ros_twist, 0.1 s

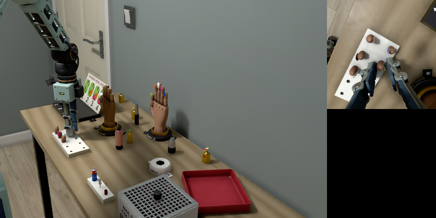R 381 419 43, 0 0 -100, 71 71 0, 25. Base. Camera 65 -604 575, 53 75 -40, 82 -57 3

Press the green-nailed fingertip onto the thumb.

twist: {linear: {x: -0.001, y: 0.001, z: -0.005}, angular: {x: 0.00, y: 0.00, z: 0.00}}
gripper: {position: 0.000}
cmd_vel: {linear: {x: 0.000, y: 0.000}, angular: {z: 0.00}}
